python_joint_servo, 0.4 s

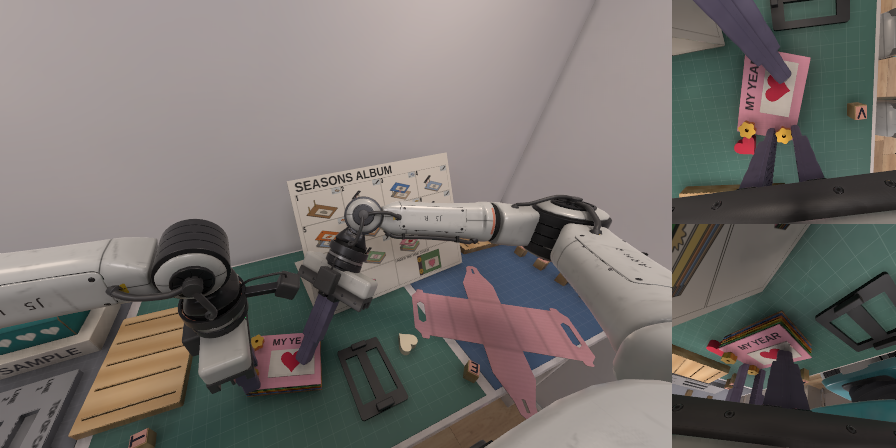R joints 75 51 -82 110 -63 70 113, 348 -76 848, -31 57 -76, -88 -47 0, 0. L joints 97 17 -97 110 -85 83 -1, 359 16 846, 0 0 -100, -100 5 0, 24. Torso joints 278. Base. Head -26 36. Camera 148 -38 1264, 73 -35 -58, -43 -90 0
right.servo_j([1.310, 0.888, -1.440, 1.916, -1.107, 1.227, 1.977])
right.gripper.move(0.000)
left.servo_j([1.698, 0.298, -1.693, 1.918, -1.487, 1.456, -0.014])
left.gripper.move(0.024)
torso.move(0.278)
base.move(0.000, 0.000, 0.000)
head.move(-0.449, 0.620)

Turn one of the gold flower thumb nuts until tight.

right.servo_j([1.301, 0.883, -1.451, 1.915, -1.126, 1.218, 1.978])
left.servo_j([1.679, 0.302, -1.674, 1.916, -1.496, 1.471, -0.926])
left.gripper.move(0.017)
